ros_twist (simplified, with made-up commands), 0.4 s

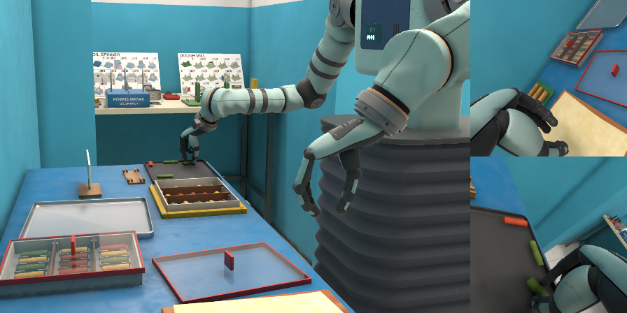R 390 -469 817, 0 0 -100, 51 -86 0, 7, tips 12 25 104, 13 54 106, 5 37 62. L 387 430 963, 0 0 -100, -98 17 0, 22, tips 13 -22 105, 17 -56 105, 3 -57 105. Base. Camera 673 1021 1166, -26 -94 -22, -96 26 2

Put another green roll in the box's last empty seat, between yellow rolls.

right_twist: {linear: {x: 0.000, y: 0.001, z: -0.003}, angular: {x: 0.00, y: 0.00, z: 0.00}}
right_gripper: {position: 0.000}
right_thumb: {thumb_x: 0.000, thumb_y: 0.012, thumb_z: 0.000}
right_index: {index_x: 0.001, index_y: -0.015, index_z: 0.000}
right_middle: {middle_x: 0.000, middle_y: 0.000, middle_z: 0.000}
left_twist: {linear: {x: 0.000, y: 0.000, z: 0.000}, angular: {x: 0.00, y: 0.00, z: 0.00}}
left_gripper: {position: 0.022}
left_thumb: {thumb_x: 0.000, thumb_y: 0.000, thumb_z: 0.000}
left_index: {index_x: 0.000, index_y: 0.000, index_z: 0.000}
left_middle: {middle_x: 0.000, middle_y: 0.000, middle_z: 0.000}
cmd_vel: {linear: {x: 0.000, y: 0.000}, angular: {z: 0.000}}
